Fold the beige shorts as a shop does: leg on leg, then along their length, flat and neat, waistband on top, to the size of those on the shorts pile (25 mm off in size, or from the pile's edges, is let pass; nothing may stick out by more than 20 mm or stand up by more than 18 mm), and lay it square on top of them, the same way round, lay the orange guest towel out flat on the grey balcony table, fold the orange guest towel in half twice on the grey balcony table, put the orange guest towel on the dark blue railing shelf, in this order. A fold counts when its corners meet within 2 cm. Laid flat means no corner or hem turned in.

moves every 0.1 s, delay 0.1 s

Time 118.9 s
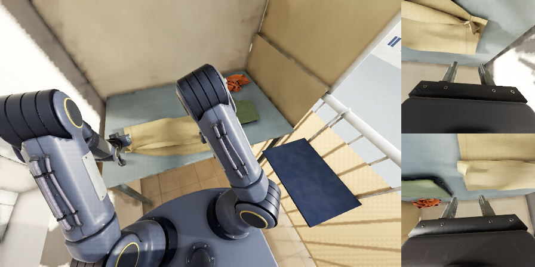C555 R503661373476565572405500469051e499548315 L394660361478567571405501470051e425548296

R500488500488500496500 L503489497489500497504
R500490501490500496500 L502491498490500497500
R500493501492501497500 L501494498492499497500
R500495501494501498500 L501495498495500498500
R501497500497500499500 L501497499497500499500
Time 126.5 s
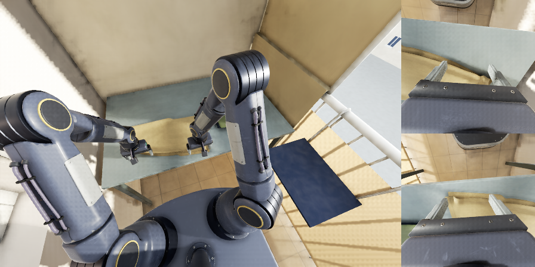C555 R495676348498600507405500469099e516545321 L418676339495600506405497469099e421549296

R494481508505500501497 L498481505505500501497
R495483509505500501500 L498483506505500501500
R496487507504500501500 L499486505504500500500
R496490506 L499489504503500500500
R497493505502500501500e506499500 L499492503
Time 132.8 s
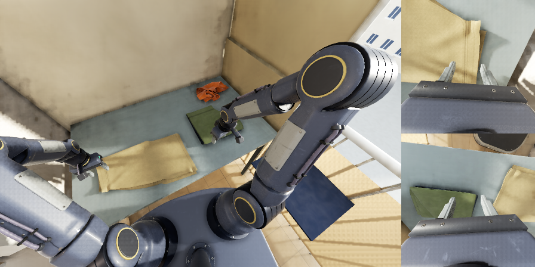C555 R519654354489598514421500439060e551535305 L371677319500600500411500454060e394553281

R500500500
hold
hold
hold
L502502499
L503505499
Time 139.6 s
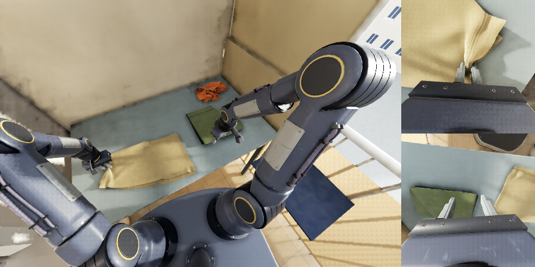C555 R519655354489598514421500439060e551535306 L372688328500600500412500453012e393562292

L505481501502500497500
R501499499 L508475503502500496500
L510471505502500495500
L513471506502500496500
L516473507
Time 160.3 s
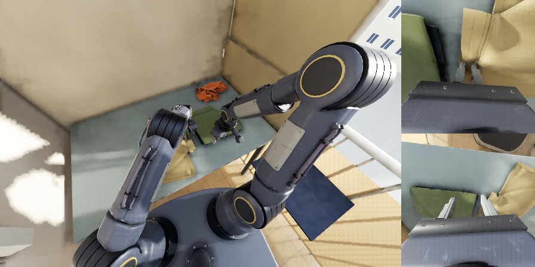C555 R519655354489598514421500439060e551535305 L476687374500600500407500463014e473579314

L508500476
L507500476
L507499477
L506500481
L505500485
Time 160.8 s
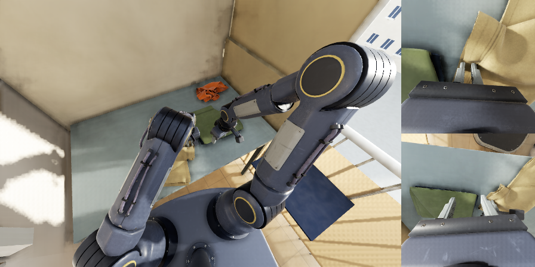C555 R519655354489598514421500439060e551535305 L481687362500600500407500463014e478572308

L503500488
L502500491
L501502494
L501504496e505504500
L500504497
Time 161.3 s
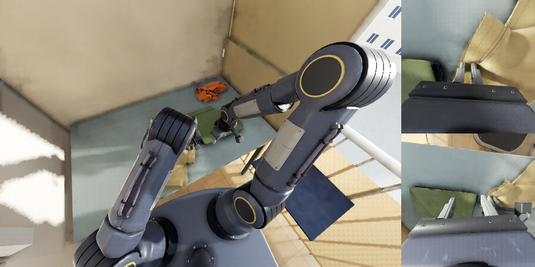C555 R519655354489598514421500439060e551535305 L482688358500600500407500463014e479570306

L500503498
hold
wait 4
L499498498
L499493498500500500504
L498485499
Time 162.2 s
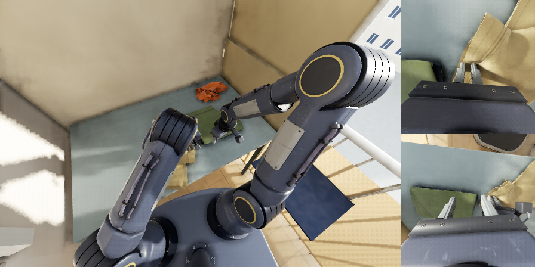C555 R519655354489598514421500439060e551535306 L482688358500600500407500463014e480570305

L497477500500500500509
L494471501
L490468501500500500509
L484469501
L480472500500500500505
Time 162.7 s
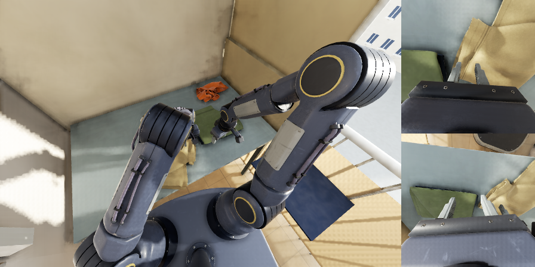C555 R519655354489598514421500439060e551535305 L479673358500600500407500463032e477562301

L478477499
L479483499500500500503
L483488499
L488492499
L493496499
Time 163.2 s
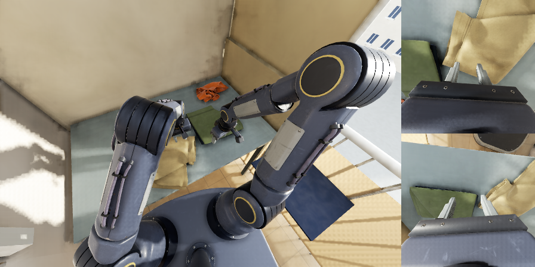C555 R519655354489598514421500439060e551535305 L469664358500600500407500463040e470555298

hold
hold
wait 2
L502499495500501500497
L505499492500502500493
L509500488500503500500
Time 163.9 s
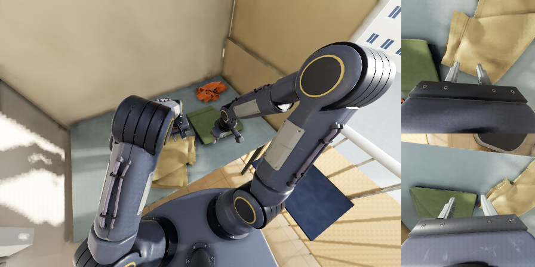C555 R519655354489598514421500439060e551535305 L468663358500600500407500463040e469554298

L511502484500505500487
L513504480500506500500
L515506479500507499493
L515508479500508500500e509498491
L514509480500508500495e510500492
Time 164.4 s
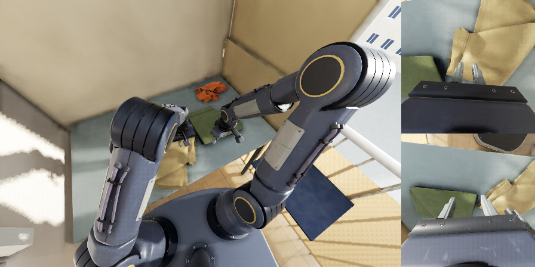C555 R519655354489598514421500439060e551535306 L475665349500600500404500472020e472551293

L512511481500508500500
L510513482500508500500
L509518483500508500500
L508521486500508500500
L506523490500506499500
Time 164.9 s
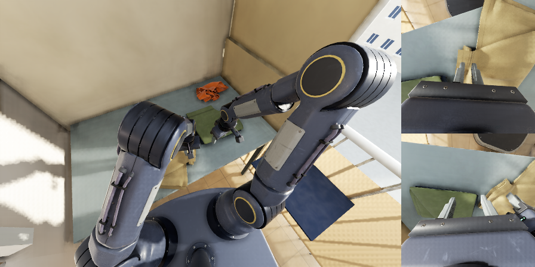C555 R519654354489598514421500439060e551535305 L481672340499600500401499488015e476552291

L505524493500505499500
L504521496
L504517499
L503513500501500500497
L502509500501500500508
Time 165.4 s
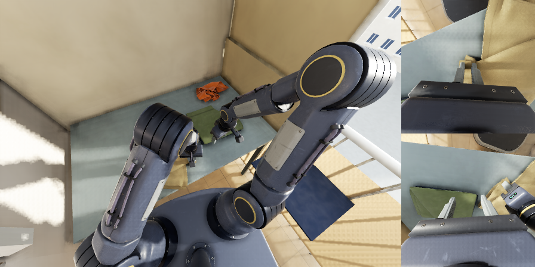C555 R519655354489598514421500439060e551535305 L484684337500600499400500495015e478559297

L501509499
L500509499
L499506499
hold
hold
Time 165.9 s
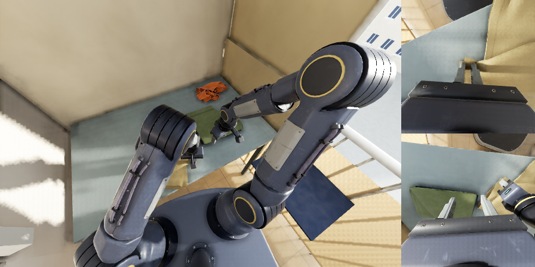C555 R519655354489598514421500439060e551535306 L485688338500600501400500495013e480561299

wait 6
L499499498499500500503
L499492498499500500505
L499483499
L497475499500501500514
L494471500501503500500
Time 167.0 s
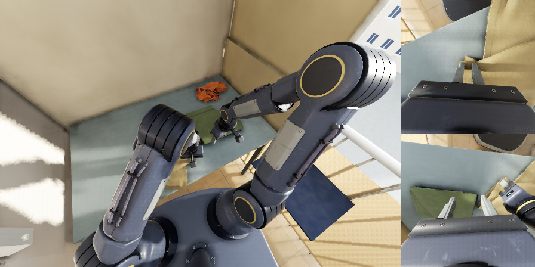C555 R519654354489598514421500439060e551535305 L485684337500600499400500495018e479559297

L490471501501506500517
L481474502500510500500
L473477504499512500514
L469483504500512500500
L470489504500510500505
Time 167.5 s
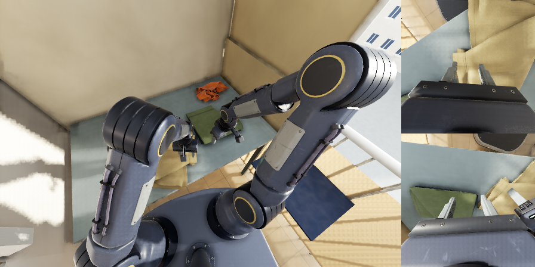C555 R519654354489598514421500439060e551535305 L477670339500600500400500509055e469549292

L476493503500507500500e486496502
L484496502500504500500e492498501
L492498500500502500500
hold
hold
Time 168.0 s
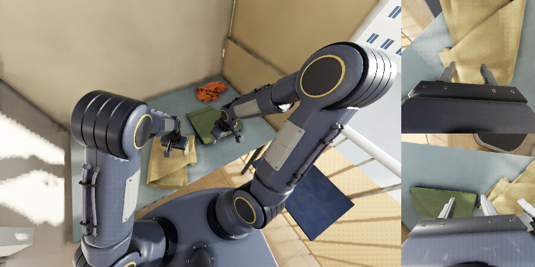C555 R519654354489598514421500439060e551535305 L466667341500600500402500521060e461546292

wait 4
L500500499
hold
hold
hold
L497501500500499500504
L493503501500497500513
L488505502500495500500
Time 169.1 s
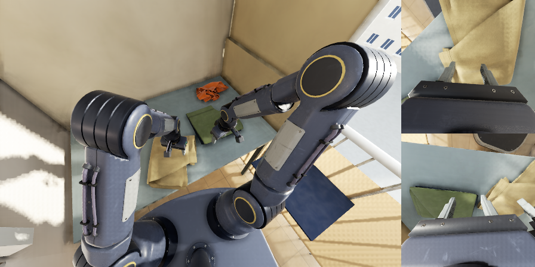C555 R519654354489598514421500439060e551535305 L466667341500600500402500521060e461547293

L485508503500494500521
L483512503500492500500
L482515503501490500513
L485517503501489500500
L490518502500491500500
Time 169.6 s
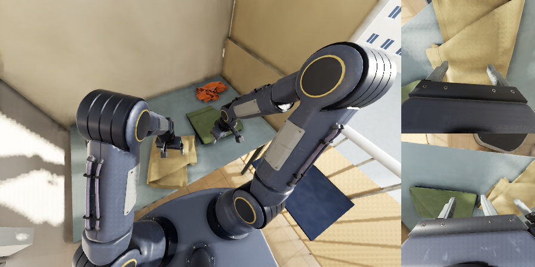C555 R519654354489598514421500439060e551535305 L458673343500600500400500507100e459550298

L494521501500494500500
L496521501500496500500
L497520500
L498517499501499500500
L499512499501499500500
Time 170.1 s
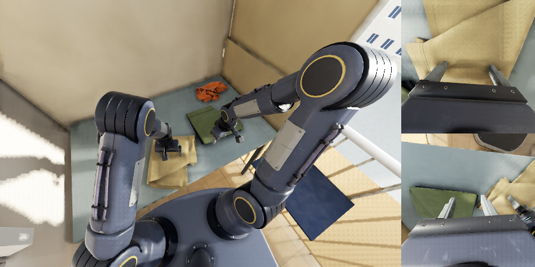C555 R519654354489598514421500439060e551535305 L455684344500600499400500496100e458557305

L499508499
hold
hold
hold
L499503499500498500500
L498503499500496500500
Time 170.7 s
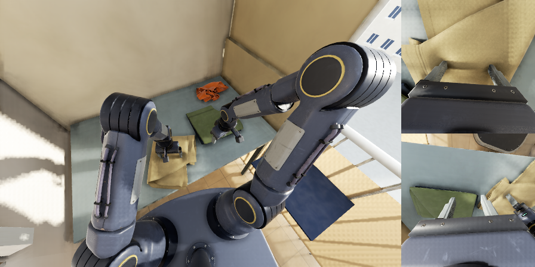C555 R519655354489598514421500439060e551535306 L454687344500600500400500495100e458559307

L496503498500494500500
L495503498500492500500
L493503497499490500500
L492503497499488500500
L493503497500487501500
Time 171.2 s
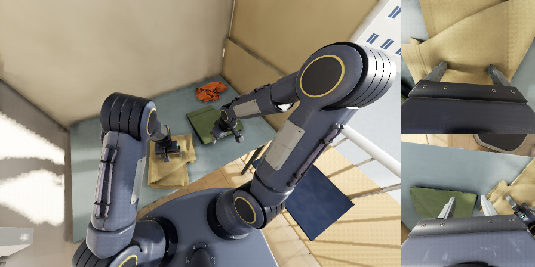C555 R519655354489598514421500439060e551535306 L453687344500600500401500484100e458559307

L493503496500487501500
L493503496500486500500
L493503496500486500500
L494503496499486500500
L495503495499487500500
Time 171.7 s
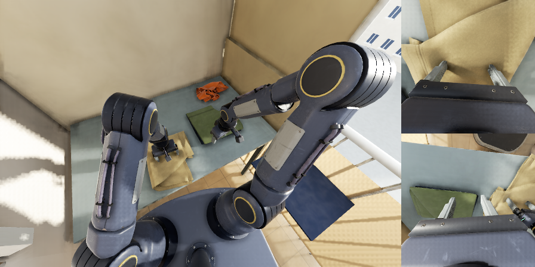C555 R519655354489598514421500439060e551535305 L450687344500600501408500461100e459559307

L495503495500487500500
L495503495500487500500
L495503495500486500500
L496503495499486500500
L496503494499487500500
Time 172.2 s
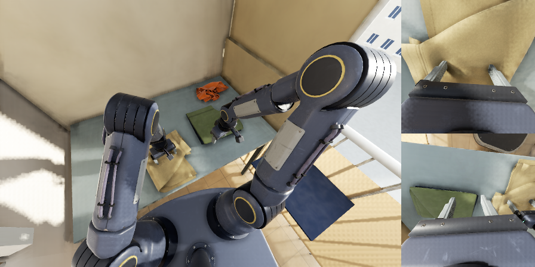C555 R519655354489598514421500439060e551535305 L448687342500600501420500440100e460559307

L497503493500487500500
L497503492500486500500
L497503492500486500500
L498503493500487500500
L499503493499487500500
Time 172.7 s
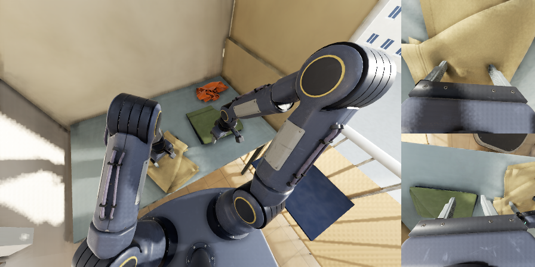C555 R519655354489598514421500439060e551535305 L446687340500600501437500423100e461559306

L500503494499492500500
hold
hold
hold
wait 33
L500503495500494500500e505503501
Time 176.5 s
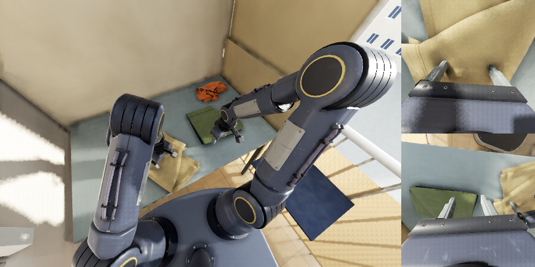C555 R519654354489598514421500439060e551535305 L446687339499600500446500416100e463559306

L501503493500488499500e507503501
L502503492499487499500e506503500
L502503492499487500500
L503503491500487500500
L504503490500486500500
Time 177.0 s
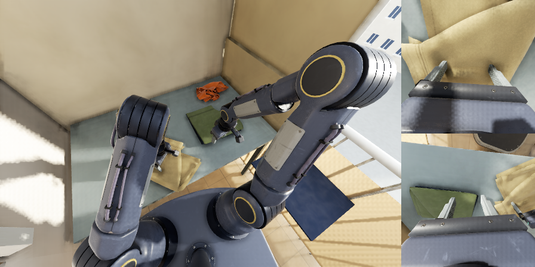C555 R519654354489598514421500439060e551535305 L447687336500600500463500407100e466559304

L504503489500486500500
L505503488500487499500
L505503488499487499500
L505503488499487500500
L506503487500486500500
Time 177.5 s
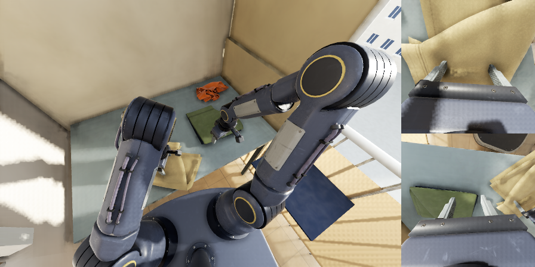C555 R519654354489598514421500439060e551535305 L450687332500600500487500401100e470559302

L506503487500487499500
L506503487500487499500
L506503487500487500500
L507503487500487500500
L507503487500487500500
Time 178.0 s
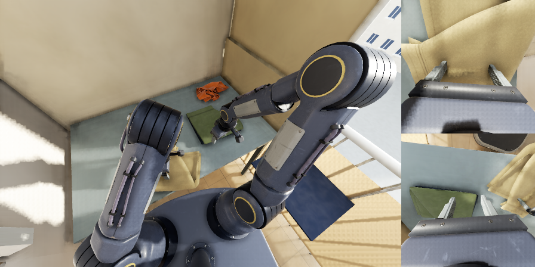C555 R519654354489598514421500439060e551535305 L453687326499600501510501401100e474558300

L508503487499486499500
L509503488500486499500
L509503487500487500500
L510503487500487500500
L509503488500489499500
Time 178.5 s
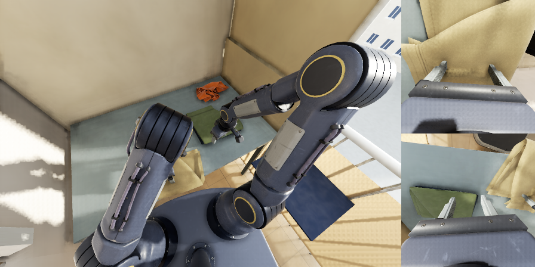C555 R519654354489598514421500439060e551535305 L456687321499600500532500405100e478558296

L508503490500491499500
L505503493500493500500
L504503494500495500500
hold
hold
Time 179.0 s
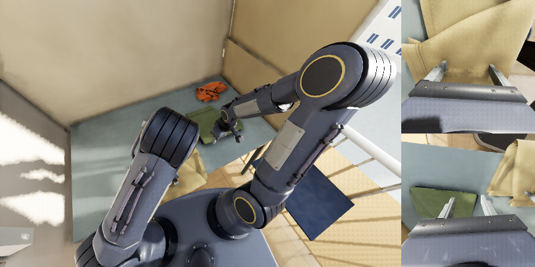C555 R519654354489598514421500439060e551535306 L460687318500600500546500411100e481557293

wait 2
L501499498
L501495497
L501488498
L500481499501500500493
L498475500503500502500
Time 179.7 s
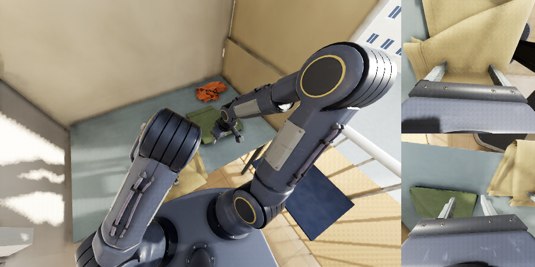C555 R519654354489598514421500439060e551535305 L460683317500600500546500411100e482556291

L497471500506500503486
L495469500508500504500e509484464
L493469500509500505496
L492473500508500504500
L493479499506500503500
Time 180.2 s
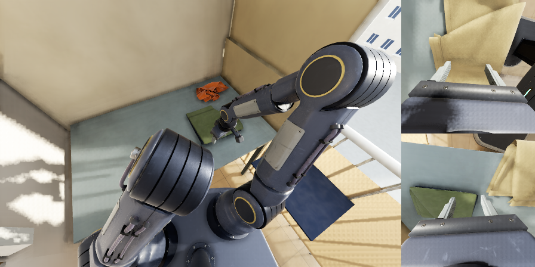C555 R519655354489598514421500439060e551535306 L458668318493599513546515412082e486547273

L494485499504500502500
L496490499502500502500
L498495499
L499498499501500500497
hold
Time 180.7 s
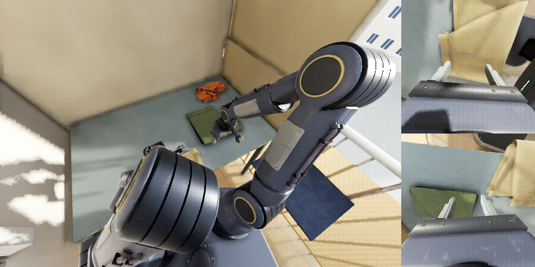C555 R519655354489598514421500439060e551535306 L456662318490598518545520413082e487544264

L499500499500500500500
L500500499
hold
hold
hold
B497499501
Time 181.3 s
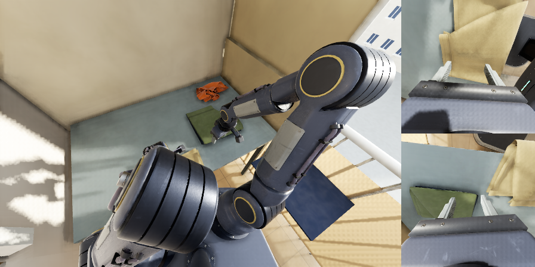C555 R519655354489598514421500439060e551535306 L456662318490598518546521413079e486544264

B488496506
B476492512
B464487517
B454484521
B448482524
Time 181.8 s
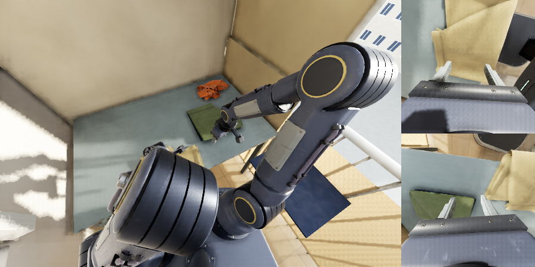C556 R519655354489598514421500439060e552535304 L456662317491598518546520413079e487544263

B443480527
B441479528
B445480526
B450482524
B457485520
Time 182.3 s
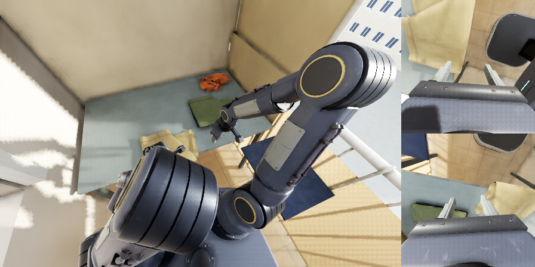C555 R519654354489598514421500439060e552535304 L456662318490598519545521413079e488544262

B468489515
B480493510
hold
hold
B500500500
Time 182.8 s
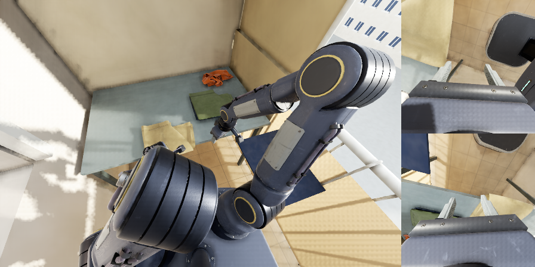C555 R518654355489598514421500439060e550535307 L455662319490598519545521413079e486544265

B494500500
B481500499
B467500498
B461501498
B464501498
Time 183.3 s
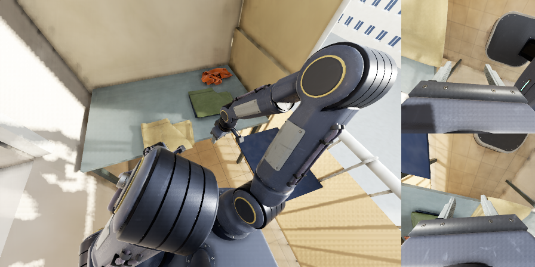C556 R519655354489598514421500439060e551535304 L456662317491598518545520413079e487544263

B476500498
hold
hold
hold
hold
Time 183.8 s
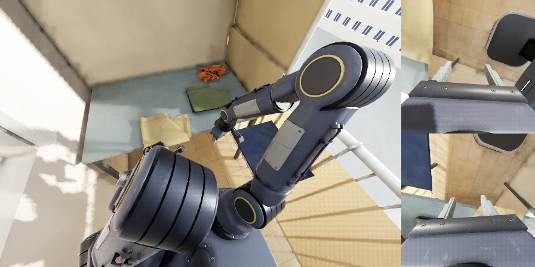C555 R519655354489598514421500439060e551535306 L456662318490598518545521413079e486544264

hold
hold
L497501500500500501500
L493503501500501502500
L489506502501502504500e496501511
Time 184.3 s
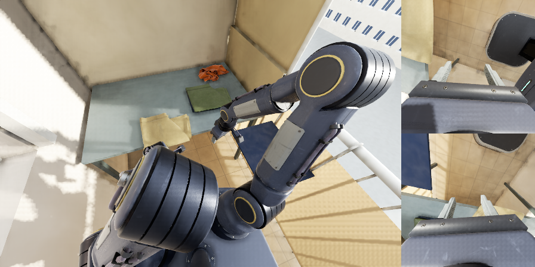C555 R519655354489598514421500439060e551535306 L455662318490598518545521413079e487544265

L484509503501502506500e495502516
L480511505501503507500e495504520
L476513506501504508500e493506525
L475515506501505509500e490507528
L473518506501507510500
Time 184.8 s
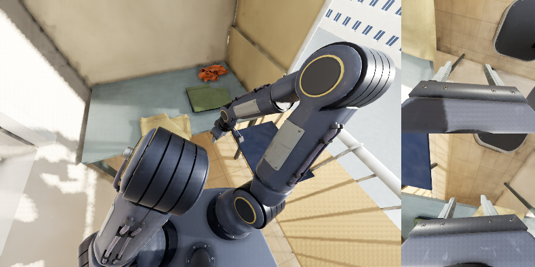C555 R519655354489598514421500439060e551535306 L446668321480596520538527412079e484546274

L473519507501508510500
L473521507502509509500
L476523507502510508500
L480524507503512507500e471517538
L485525508504512505500e468520537
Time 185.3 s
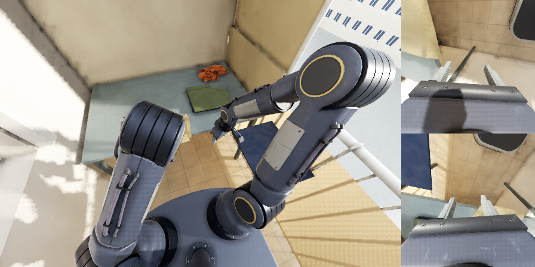C555 R519655354489598514421500439060e551535306 L432679325467591527518534408079e474553294

L490525508505512503500e462522537
L494525509506512501500e457524534
L500522509508511499500e454525530
L504520509510510498500e451528527
L508515510512508496500e449529522
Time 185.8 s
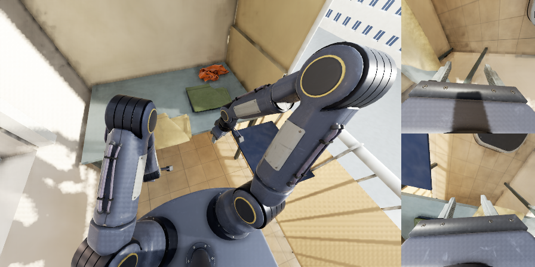C555 R519654354489598514421500439060e551535305 L427693330470585543496544410079e454565312

L510510511513506495500e448530516
L510505513515504494500e447530512
L508499514516502494500e450530507
L506494513517499495500e452530503
L503489513518497495500e454529499
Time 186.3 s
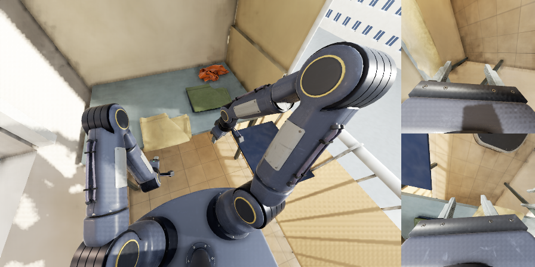C555 R519655354489598514421500439060e551535305 L432698337482574565492565425079e427581321

L499485512517496495500e458528494
L495483511516495496500e462524492
L493483509515493497500e468523492
L491483507514493497500e471520491
L490484505512493498500e476518491
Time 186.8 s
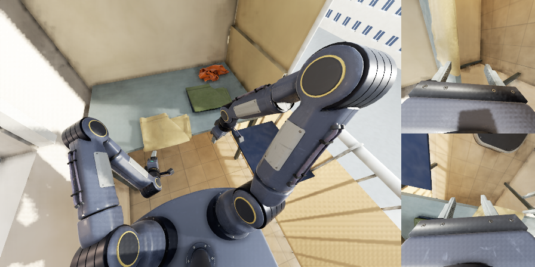C555 R519654354489598514421500439060e551535305 L432691344481554582503584445079e405595318

L490486503510494499500e481514492
L492489502508495499500e487511494
L494492500505497499500e490508494
L497495499503498500500e494505497
L499498499
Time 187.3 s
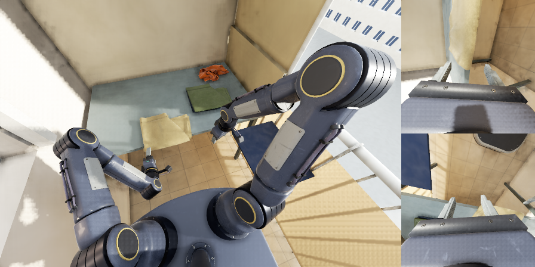C555 R519655354489598514421500439060e551535305 L427683346472539588511592463079e396602314

hold
hold
hold
R497501500501499499500
R494502501502497497500
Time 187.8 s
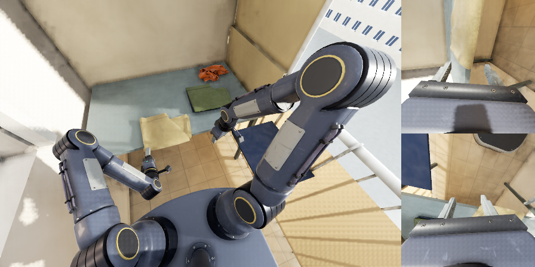C555 R519655354489598514421500439060e551535305 L426683346471537588511593464079e395603314

R491504502504495495500
R487506502505493494500 L500499500500500500496
R483508503507492493500
R480509504508490491500 L500499499500500500494
R479509504508489490500
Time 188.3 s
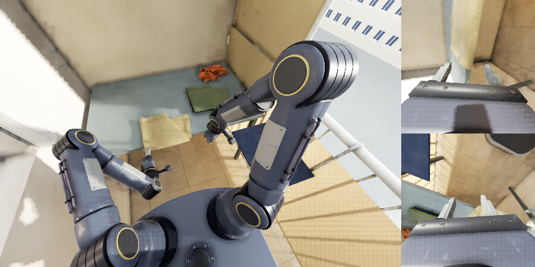C555 R512658356498597523430515430060e541535309 L426683346471537588511593464074e395603314

R480510504509489490500
R481510504509489490500
R482509504509489490500 L500500500500500500495
R483509504509490490500
R483509503508490490500
